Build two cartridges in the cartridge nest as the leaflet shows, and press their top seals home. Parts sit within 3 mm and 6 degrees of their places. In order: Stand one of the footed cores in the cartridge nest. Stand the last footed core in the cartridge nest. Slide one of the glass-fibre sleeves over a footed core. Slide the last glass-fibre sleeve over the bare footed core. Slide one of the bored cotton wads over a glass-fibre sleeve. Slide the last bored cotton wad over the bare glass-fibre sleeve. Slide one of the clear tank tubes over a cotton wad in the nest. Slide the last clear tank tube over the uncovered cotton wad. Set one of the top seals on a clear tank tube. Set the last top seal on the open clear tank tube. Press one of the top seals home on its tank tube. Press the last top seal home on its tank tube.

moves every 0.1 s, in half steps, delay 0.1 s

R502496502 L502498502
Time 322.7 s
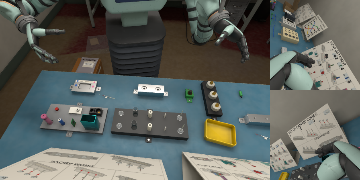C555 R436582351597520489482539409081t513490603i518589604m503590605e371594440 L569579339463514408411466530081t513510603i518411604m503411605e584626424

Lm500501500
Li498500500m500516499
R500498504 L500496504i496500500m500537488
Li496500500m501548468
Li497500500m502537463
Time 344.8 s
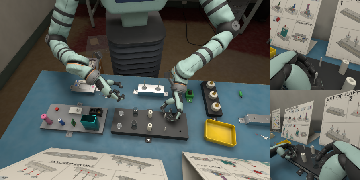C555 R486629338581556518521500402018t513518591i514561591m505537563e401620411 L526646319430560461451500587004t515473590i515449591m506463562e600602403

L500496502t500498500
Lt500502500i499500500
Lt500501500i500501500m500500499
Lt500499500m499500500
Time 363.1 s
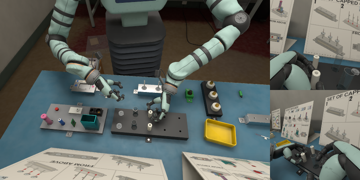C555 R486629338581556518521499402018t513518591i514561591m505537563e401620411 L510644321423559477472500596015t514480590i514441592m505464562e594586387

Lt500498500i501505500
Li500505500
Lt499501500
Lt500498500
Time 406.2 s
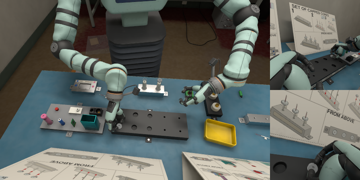C555 R481648310528593476442497419007t515524590i515552592m506537556e420610382 L541629332424556533540500592016t514481590i514441592m505464562e612588404

R511470525
R521464544m500500501
R534462564e520518514
R541462576
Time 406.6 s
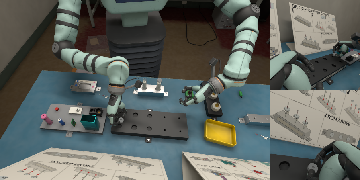C555 R484642315528593476442497418008t515524590i515552592m506537555e421612383 L541629332424556533540500592016t514481590i514441592m505464562e612588404

R544462579500498500500i500497499
R544464581t499502499
R544466581500498502500i501496498m500500499e555534536
R544468581t500503499i501495498m500500498
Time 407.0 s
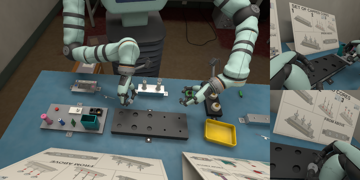C555 R494634332529593476443497418008t515524590i515552592m506537556e430619390 L541629333424556533540500592016t514481590i514441592m505464562e612588404

R544470581500498500500
R541474576t501504498i501494498m500500498
R536482566t500504498m500500498
R524496546
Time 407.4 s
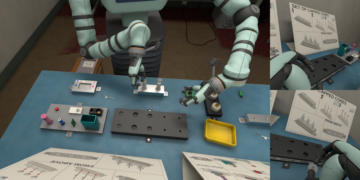C555 R504628349529593476444496417008t515524590i515552592m506537554e444627401 L541629333424556533540500592016t514481590i514441592m505464562e612588404

R511506527500498500500i501496498e513508523
R503510512t499502499i500497499m500500501
R498510504t500502499m500500502
Rm500500503
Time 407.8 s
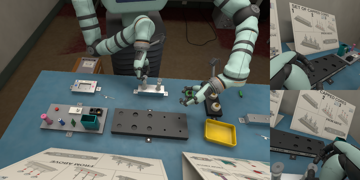C555 R508629356529593477445496417008t515524591i515552592m506537553e448629407 L541629333424556533540500592016t514481590i514441592m505464562e612588404

hold
hold
R498498500498500496500
R498500500495500495500
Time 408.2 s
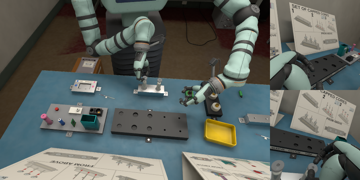C555 R508630356529593477445496417008t515524591i515552592m506537556e448629407 L541629333424556533540500592016t514481590i514441592m505464562e612588404

R496502500496500497500
R498504500
R498504500
R498502502
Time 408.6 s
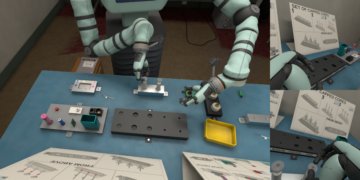C555 R508631355531591474445495417008t515524591i515552592m506537556e445629406 L541629333424556533540500592016t514481590i514441592m505464562e612588404

hold
hold
hold
Rt500501499i501498499m500500501
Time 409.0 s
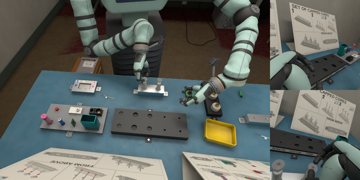C555 R508631356531591474445495417008t515524591i515552592m506537556e445629406 L541629333424556533540500592016t514481590i514441592m505464562e612588404

Rt500501500i500499500m500500501
Rt500499500i500501500m500500499
Rt500498500i500502500m500500499
Rt500497500i500503500
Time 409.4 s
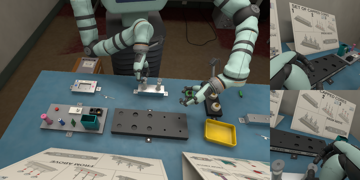C555 R508631355531591474445495417008t515524591i515552593m506537557e445629406 L541629333424556533540500592016t514481590i514441592m505464562e612588404

Rt499495500i499507499m500500503
Rt499497500i499505499m500499504
Rm500500505
Rm500500504
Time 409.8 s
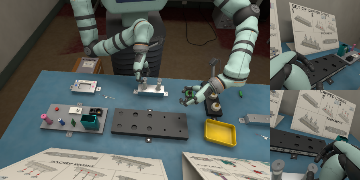C555 R508631355531591474445495417015t514520591i514558592m506537558e445629406 L541629333424556533540500592016t514481590i514441592m505464562e612588404

hold
R498496502
R498490502
R498484500
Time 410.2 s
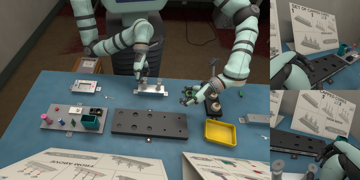C555 R508631356531591474445495417016t514520591i514559592m506537562e445629406 L541629333424556533540500592016t514481590i514441592m505464562e612588404

R498480502
R498480502
R498484502
R498488502
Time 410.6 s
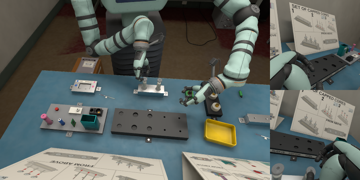C555 R508628355531591474445496417016t514520591i514559592m506537562e447629406 L541629333424556533540500592016t514481590i514441592m505464562e612588404

hold
hold
R502494500500500498500t500501500i500499500
R510492501t501505500i501495500
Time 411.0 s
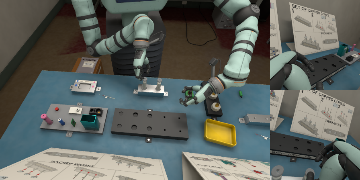C555 R508627356531591474445495417016t514520591i514559592m506537562e448629407 L541629333424556533540500592016t514481590i514441592m505464562e612588404

R526494501497500494500e512490484
R542498497497500490500i500495500e515486476
R548502496497500490500i500495500e517486476
R550506498497500488500t500502500i501495500
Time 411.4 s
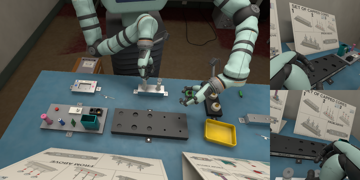C555 R514626355535590473444497417009t515524591i515554592m506537562e451627404 L541629333424556533540500592016t514481590i514441592m505464562e612588404

R538510499497500490500i501495500
R524512499497498494500t500503500i501495500
R510510501i500495500
R500508502500500498500t499503500i500495500
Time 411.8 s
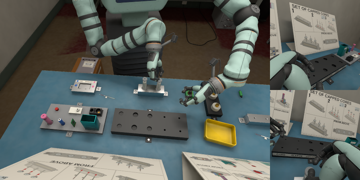C555 R523629354540587471444498417004t515526591i516549592m506537562e454625401 L541629333424556533540500592016t514481590i514441592m505464562e612588404

R498508502t499504500i500495500
R498506500t500504500
R498506500t500504500
R498510500t500504500
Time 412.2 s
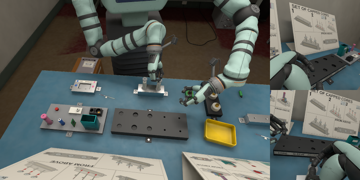C555 R524631354541587471444498417000t515530590i516543592m506537562e453625400 L541629333424556533540500592016t514481590i514441592m505464562e612588404

R498512500
R498516498
R498518498t499504500
R498518498t499503501e491498489
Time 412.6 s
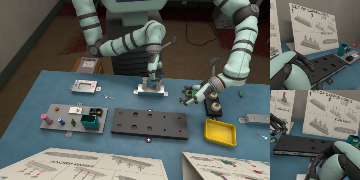C555 R524631354541586470444498417000t516532590i516542591m506537562e452625400 L541629333424556533540500592016t514481590i514441592m505464562e612588404

hold
Ri500500501
hold
Rt499499501
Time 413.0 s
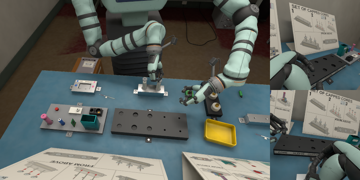C555 R524632354541586470444498417000t516532590i516543591m506537562e452625399 L541629333424556533540500592016t514481590i514441592m505464562e612588404

Rt499500500i500499500
R500506498i499500500
R498494498t498500501i499503501
R492482499i499505502
